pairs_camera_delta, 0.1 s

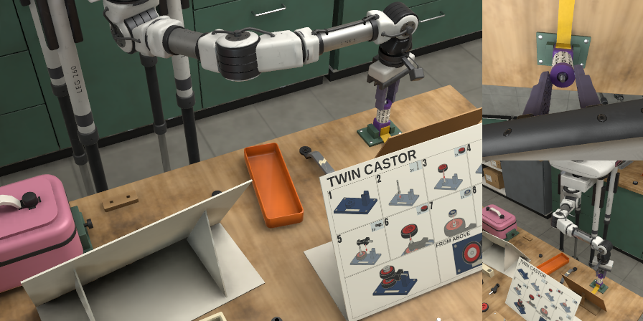R 351 -145 1514, 3 72 69, -76 47 -46, 31. Base. Camera 1055, -3 -73 -69

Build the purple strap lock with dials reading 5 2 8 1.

position x=+1 y=+4 z=+1 rotation rx=-0.3 ry=+0.2 rz=-0.2 grip=+13 | base forward=+0 left=+0 turn_left=+0.0
